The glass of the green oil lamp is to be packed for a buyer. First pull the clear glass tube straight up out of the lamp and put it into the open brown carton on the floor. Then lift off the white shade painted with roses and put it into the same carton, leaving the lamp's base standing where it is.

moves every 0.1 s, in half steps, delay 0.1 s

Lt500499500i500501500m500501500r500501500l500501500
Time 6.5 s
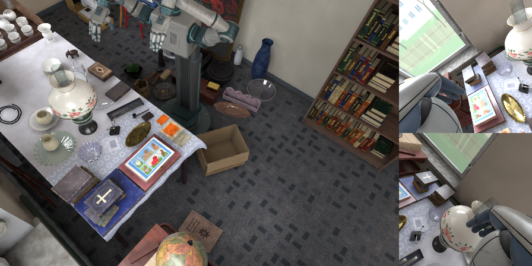C558 R386744550500600499453500412093t515490622i521603619m504605623r487605619l472601598e367736644 L456735527500600500548500588093t515510622i521397619m504395623r487394619l472398598e544733547

R498490505498500501500 L493502499496506497500t500495500i500504501m500505500r500505500l500503502
R496472513493500504500 L480506497491514496500
R491456522489500505500 L466508495485520492500t500495500m500505500r500505500
R490448530488500506500 L454510494479526490500t500495500m500505500r500505500l500502501
R488440533486500507500e497506515 L445514497474532489500t500495500m500505500r500505500l500503502
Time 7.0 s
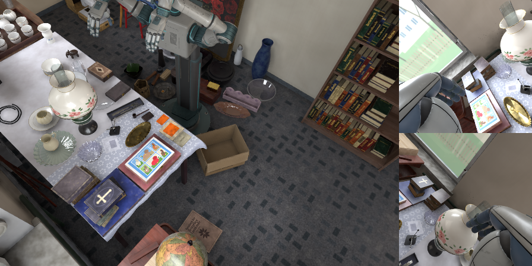C558 R385737553497600494453493412093t515490622i521603619m504605623r487605619l472601598e367735646 L451736526504600491558505581089t515504622i521400620m504400623r488400620l472401600e541733545

R487428536484500508500e494508510 L436516497471534488500t500499500i500497499m500501500r500503500
R486422539483500511500e497504513 L425518498469534487500t500487500i500504501m500503500l500503501
R487424540483500511500e498504510 L420520503467534488500t500499500i500501501m500501500
R487432536484500508500e499502507 L420520505468534490500
R489442531486500507500e503498510 L414522508468534490500t500499500i500506502m500501500e441516477
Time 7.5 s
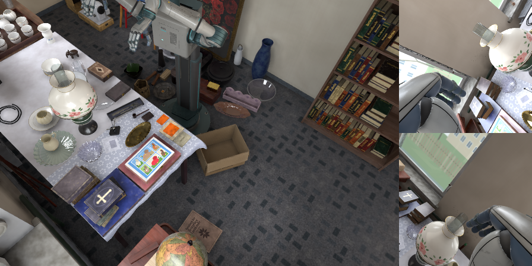C558 R382719562489597480454477414093t515490622i521603619m504605623r487605619l472601598e367737650 L434740525508593464579515559077t515495622i521402620m504405623r488404620l472405602e529734539

R492452524488500506500e503498505 L411526510466534491500t501482499i500514503m500506500e437518478
R492462520489500505500e498502496 L408528509464534491500t500502500i500503501m499500500l500497499e437518483
R496474513e497502495 L404530511464534491500m500499500l501501501e436520486
R498490505 L404532509465532493500m500497500e435522488
R500498500 L402534506463532494500l500501501e436526490
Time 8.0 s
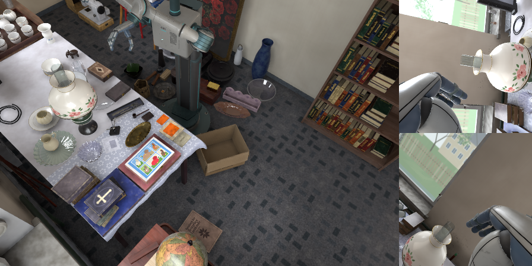C558 R379706568484594469456466417093t515490622i521603619m504605623r487605619l472601598e367737651 L406747527499574432596520521076t515497622i521407622m504406623r488404620l472405602e511739534

L402534501463532494500e440530493
L402532498463532494500e443534494
L401530495461532495500e445534497
L402526489462532497500e450532499
L402522485464532496500e454532501
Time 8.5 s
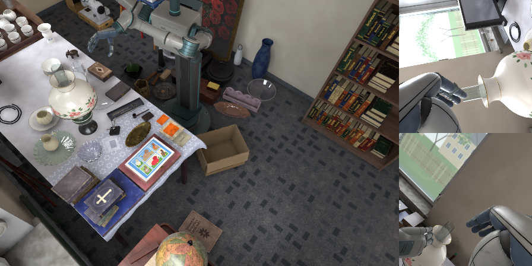C558 R379706568484594470455466417093t515490622i521603619m504605623r487605619l472601598e367736650 L381754527482550415598516488080t515500622i521406622m504405623r488404620l472405602e494747533

L402520481462532497500
L405518477462532500500
L411516472462528500500
L423514463464522500500
L439514460470516502500
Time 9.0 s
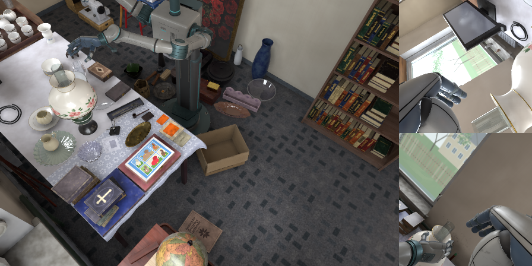C558 R379706568484594470455466417093t515490622i521603619m504605623r487605619l472601598e367736650 L352759521456516412590502456080t515500622i521405622m504405623r488404620l472405602e480754536

L453514457477512503500e471530506
L472508467486506503500
L491504482494502501500
hold
hold
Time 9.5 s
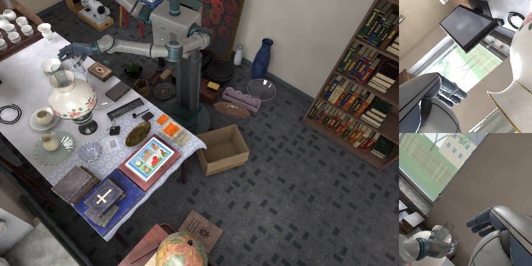C558 R379707568484594470455466417093t515490622i521603619m504605623r487605619l472601598e367736651 L342761514449502414586495449080t515500622i521405622m504405623r488404620l472405602e474759538

L499500498t500499500i500501500m500501500r500501500l500501500
L490510480t500496500i500502500r500505500l500504502
L482520464501498502500t500488500i500505501m500503500
L477520456t500499500m500501500l500502501
L477514456t500491500i500508501m500504500l500501500
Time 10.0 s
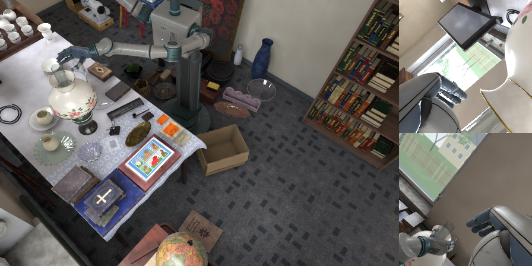C558 R379706568484594470455466417093t515490622i521603619m504605623r487605619l472601598e367736651 L340763509450502413587496450070t515493622i521409622m504407623r488408620l472409603e472761539

L478508457t500502500i500501500
L478504462t500496500i500505501m500502500r500505500l500504502
L478502462t500500499i500502500m500504500r500504500l500499500
L480500465t500498500m500505500r500504500l500503501
L489498479t500498500i500501500m500501500r500502500
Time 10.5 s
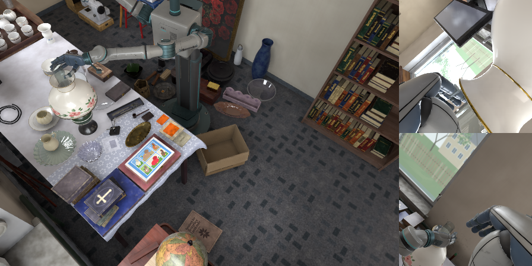C558 R379706568484594470455466417093t515490622i521603619m504605623r487605619l472601598e367736651 L334765498450502413587496450063t515491622i521415623m504411623r488413620l472410604e463763546

Lt501488499i500507500m500503500l500503501
Lt500499500i500498500m500501500
Lt500493499i500501500m500505500r500505500l500505501
Lt499506500i500495499m500510500r500510500l500505502
L498500501i500496500m500512500r500512500l500508502
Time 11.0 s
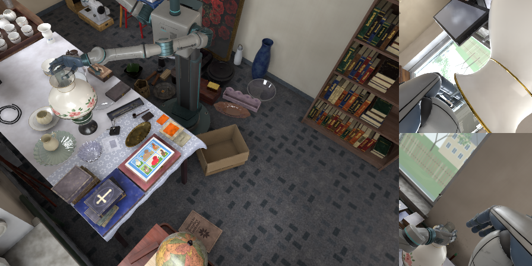C558 R379706568484594470455466417093t515490622i521603619m504605623r487605619l472601598e367736651 L333765496450502413587496450055t515486622i521416623m504415623r488415620l472414605e461763549

Lt500502500i500498500m500502500r500502500l500503501
Lt501488499i500506500m500499499r500499500l500502500
Lt500497500i500504500m500504500r500504500l500504501
Lt500490500i500509500m500505500l500504501
Lt500499500i500499500m500500501r500501500l500501500
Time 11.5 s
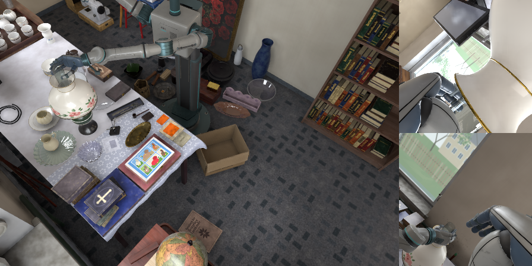C558 R379706568484594470455466417093t515490622i521603619m504605623r487605619l472601598e367736651 L333765496450502413587496450049t515484622i521418623m504422623r488423620l472421607e460763549

Lt501487497i500503500m500499499r500496500
Lt501478495i500506500m500502499
Lt502477494i499510500m500505498r500502499l500501500
Li499513499m500509498r500504499l500502500
Lt501478494i499514499m500510498l500503500
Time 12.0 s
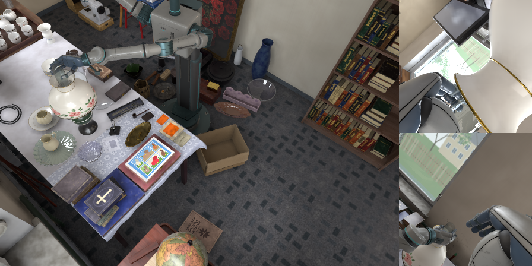C558 R379706568484594470455466417093t515490622i521603619m504605623r487605619l472601598e367736651 L333765496450502413587496450045t516481621i521419623m504423623r488422620l472422607e460763549

Li500513499l500504501
Lt501476494i500511499m500507499
Ll500502500
R500490500e500492500 L500490500e499496498
R500474500e500474500 L500474500e499478498
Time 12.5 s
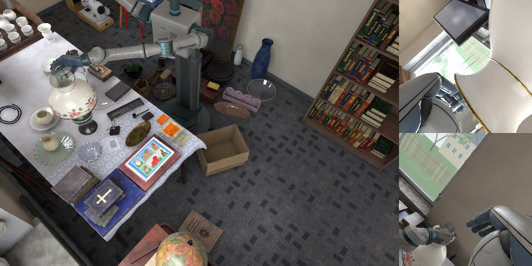C558 R379706568484594470455466417093t515490622i521603619m504605623r487605619l472601598e367736651 L333765496450502413587496450044t516482622i521421623m504425623r487424619l472424607e460763549

R500458500e500460500 L502458499e498460501
R501450502e502454499 L501448502e497454504
R501450502e502454499 L501448502e498454505
R502458499e500458500 L500456500e499456503
R500474500e495468503 L499472498e500468496
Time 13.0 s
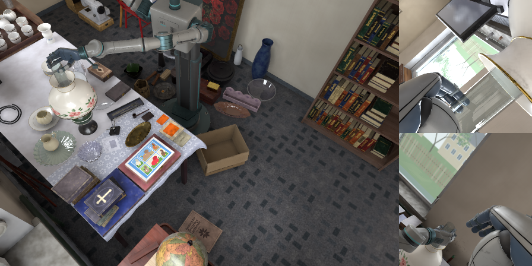C558 R379694568484594470455466417093t515490622i521603619m504605623r487605619l472601598e368726650 L333752496450502413587496450044t516482622i521421623m503424623r487424619l472424607e460753549

R499490498 Le500486496
Lt499476493m501507498l501503500
hold
L501498502l501501500
hold
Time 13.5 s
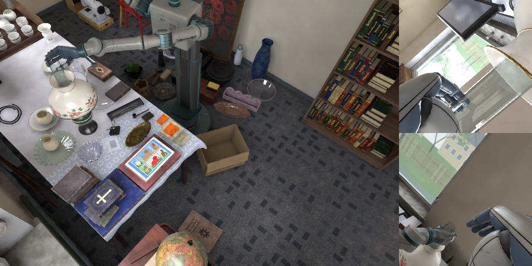C558 R379692568484594470455466417093t515490622i521603619m504605623r487605619l472601598e367722650 L333750496450502413587496450044t516482622i521421623m504425623r487424619l473424607e460749549

R501498502 L503492501
L505470502499498503500
L509448504497500504500
L513434507496500505500
L514428509496500506500
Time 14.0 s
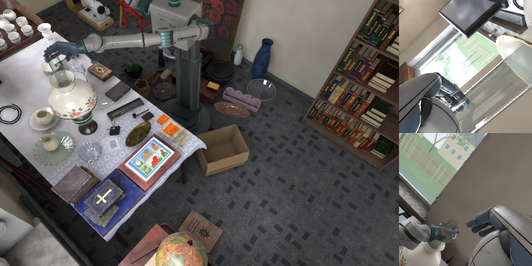C558 R379692568484594470455466417093t515490622i521603619m504605623r487605619l472601598e367722650 L334742497450500413587497450044t516482622i521421623m504424623r487424619l473423607e462746549

L514428509498500505500
L513428507497500504500
L511430508496500505500
L514428509498500505500
L517428507505502509500
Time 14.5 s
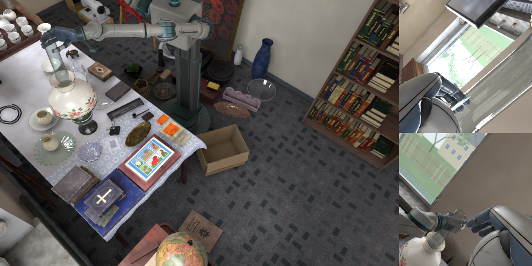C558 R379692568484594470455466417093t515490622i521603619m504605623r487605619l472601598e367722650 L338723499451495413587500451044t516482622i521421623m504424623r487424619l473423607e464737551

L520430503511506512500
L524448499524510517500
L530464493534516523500t499476493i501510499l499501500
L536478491538520526500
L540488486538522526500e556506447
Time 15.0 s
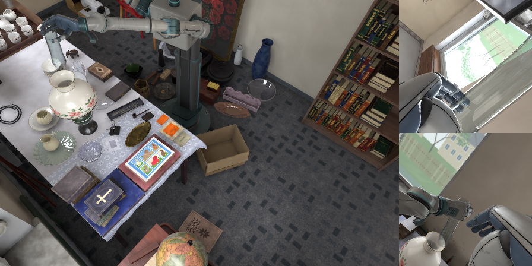C558 R379692568484594470455466417093t515490622i521603619m504605623r487605619l472601598e367722650 L344708499443504418580524445044t515482622i521421623m504424623r487424619l472423607e470730549

L550498483536522526500e563534430
L561510480534524527500e572560420
L574524478530524527500e575590419
L583536473524520528500e580604428
L591552476518518527500
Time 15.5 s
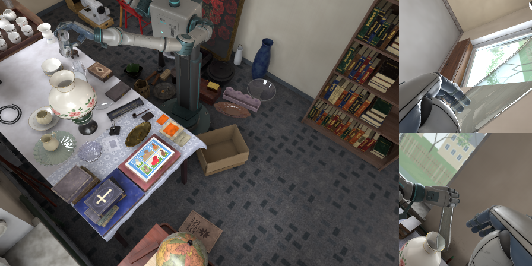C558 R379692568484594470455466417093t515490622i521603619m504605623r487605619l472601598e367722650 L360711494425511435558559444044t515482622i522422623m504424623r487423619l472423607e488742531

L598570485515516524500
L597582493511512521500i499508500r500502500l500503501
L592590500506510517500
L588596509505510513500
L583596518505508511500e591574514
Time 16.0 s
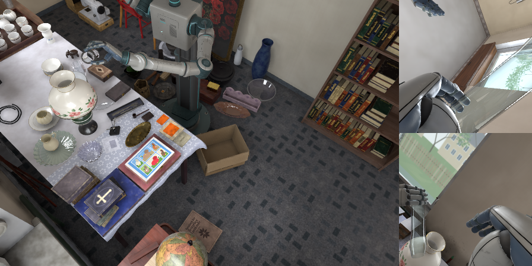C558 R379692568484594470455466417093t515490622i521603619m504605623r487605619l472601598e367722650 L385731491416502445538575445044t514482622i521421623m504424623r487423619l472422607e512772521

L581598526506506508500e589570524
L577598532505506504500e587552529
L576600538504506503500e587538534
L572598544504506503500e585528537
L569594548505506502500t502476493i500510499e579516540
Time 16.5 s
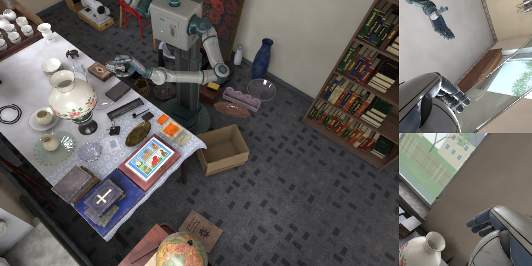C558 R379692568484594470455466417093t515490622i521603619m504605623r487605619l472601598e367722650 L406754498414499450531579446044t514482622i521421623m504424623r487423619l472423607e537788528

L569596552508506498500e579506545
L568594553509504495500e575496545
L569594555509504495500e570490545
L567594556511504495500
L567596556513502491500
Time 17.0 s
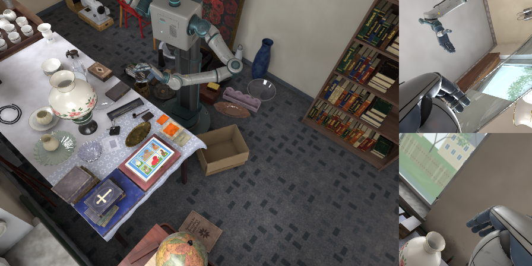C558 R379692568484594470455466417093t515490622i521603619m504605623r487605619l472601598e367722650 L427782514412504453530582451044t515482622i521422623m504425623r487424619l472423607e558789539

L567594551514500488500
L568596548516498487500
L568596541517496485500
L569600534518494482500
L569602525519494479500
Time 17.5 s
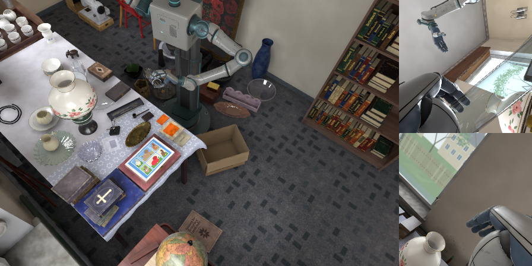C558 R379692568484594470455466417093t515490622i521603619m504605623r487605619l472601598e367722650 L444805525414519453539584462044t515482622i521422623m504425623r487424619l472423607e572779550

L571602520517492476500
L572600513514490475500
L573598507514488475500
L575598502513488473500
L577594496511488474500
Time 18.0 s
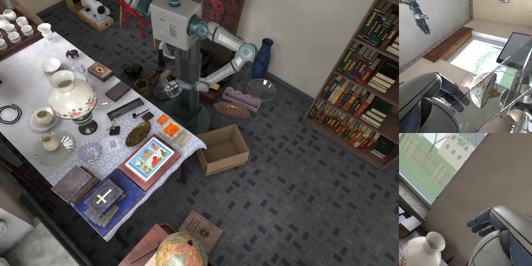C558 R379692568484594470455466417093t515490622i521603619m504605623r487605619l472601598e367722650 L466836530426546450561576480044t515482622i521422623m504425623r487424619l472423607e577772555

L580590493510486472500
L583588491508486471500
L585584490508488471500
L588582488508486471500
L592578486506486472500
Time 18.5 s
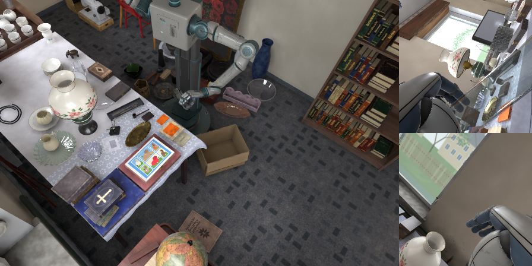C558 R379692568484594470455466417093t515490622i521603619m504605623r487605619l472601598e367722650 L490862527448567447581559494044t515482622i521422623m504425623r487424619l472423607e578770557

L594574486506488472500
L597570484505486470500
L602568484502486470500
L604562483502486470500
L604556483503486471500
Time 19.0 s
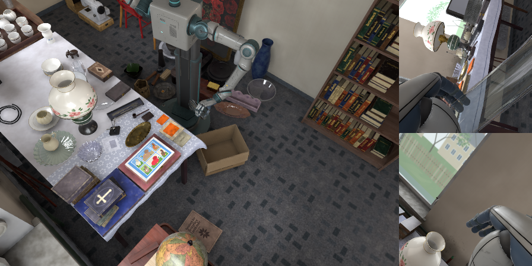C558 R379692568484594470455466417093t515490622i521603619m504605623r487605619l472601598e367722650 L518882523475579444594535506044t515482622i521422623m504425623r487424619l472423607e578770558

L598548485502488474500
L592542486502488477500
L577532487502490479500
L558524490501492484500
L536514495502496490500
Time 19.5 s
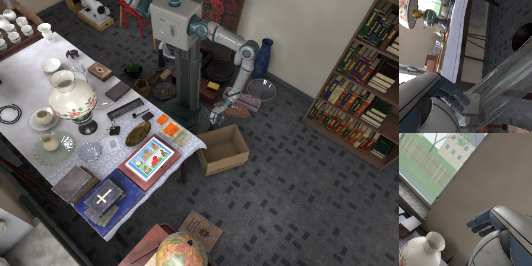C558 R379692568484594470455466417093t515490622i521603619m504605623r487605619l472601598e367722650 L541893519497583444598515516044t516482622i521422623m504425623r487424619l472423607e578772558

hold
hold
L499498498500498500500
hold
L500500500500500500500
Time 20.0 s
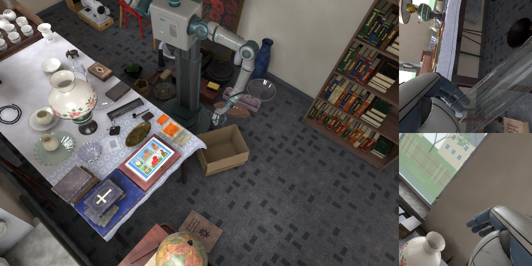C558 R379692568484594470455466417093t515490622i521603619m504605623r487605619l472601598e367722650 L546895518502583444598510519044t516482622i521422623m504425623r487424619l472424607e578772558

hold
R500502500 L498502501
R500510500e500510500 L498510501e500510500
R500520500e500522500 L500520500e500520500
R500528500e500530500 L500528500e501528502
R500536500e500536500 L500534500e500534500
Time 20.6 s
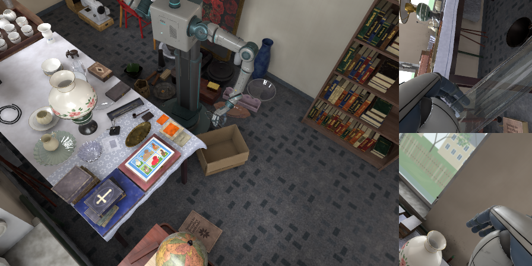C558 R379695568484594470455466417093t515490622i521603619m504605623r487605619l472601598e367724650 L546898518502583444598510518044t516482622i521422623m504425623r487424619l472424607e578775558

R500544500e499544503 L500542500t499475493m500507498l501502500e499542498
R500550500e497548504 L502552504e499550498
R500552500e497548504 L500552500e499550498
R500546500e498544501 L499544498e500544500
R500540500e500542500 L500540500e500540500
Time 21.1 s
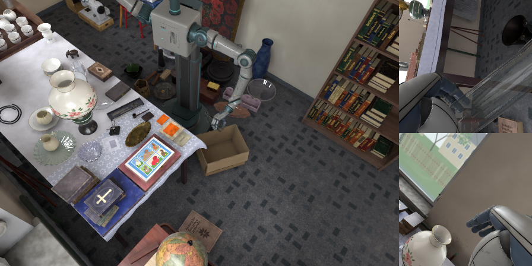C558 R379708568484594470455466417093t515490622i521603619m504605623r487605619l472601598e366736651 L546911518502583444598510518044t515482622i521422623m504425622r487424619l473423607e578787558

R500538500e500540500 L500538500e500538500
R500538500e500538500 L500538500e500538500
R500540500e498540501 L500540500e500540500
R500540500e500540500 L498540501e500538500
R500538500e502540499 L498536501e501536502
